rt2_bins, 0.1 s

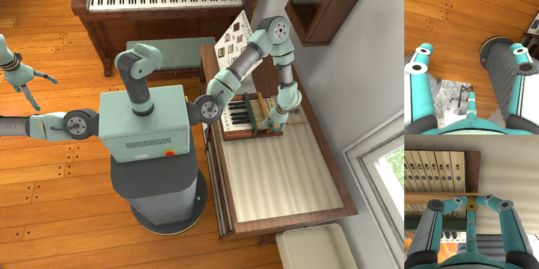R 90 -583 101, 0 0 -100, -86 51 0, 19, tips 0 -17 145, 15 9 145, -17 8 145. L 289 454 300, 0 0 -100, 64 -77 0, 142, tips 0 82 147, 71 -41 147, -71 -41 147. Base. Camera -415 -82 1082, 46 -13 -88, -18 -98 5

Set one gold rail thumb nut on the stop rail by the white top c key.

0 128 128 128 128 128 128 247 128 128 128 129 126 128 129 129 127 128 128 128 128 128 128 0 128 128 128 128 128 128 128 128 128 128 128 128
